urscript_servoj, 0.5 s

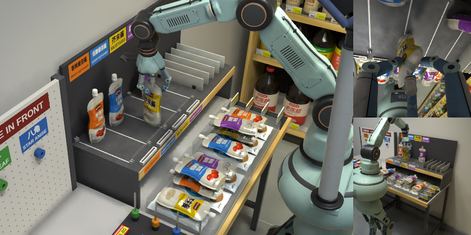R joints -10 34 75 -11 70 119, 565 57 316, -5 -17 -98, -26 -95 17, 41, tips 0 -28 147, 24 14 146, -25 14 147. Torso joints 305. Base. Camera -100 1261 1214, 34 -72 -60, -89 -46 4
servoj([-0.1706, 0.6010, 1.3060, -0.1856, 1.2177, 2.0788])
rq_move(182)
set_thumb([0.000, -0.028, 0.147])
set_index([0.024, 0.014, 0.146])
set_middle([-0.025, 0.014, 0.147])
set_torso([0.305])
set_base([0.000, 0.000, 0.0000])

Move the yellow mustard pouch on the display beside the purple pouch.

servoj([-0.1704, 0.5993, 1.3084, -0.1850, 1.2152, 2.0781])
rq_move(202)
set_thumb([0.000, -0.021, 0.147])
set_index([0.020, 0.012, 0.146])
set_middle([-0.019, 0.011, 0.147])
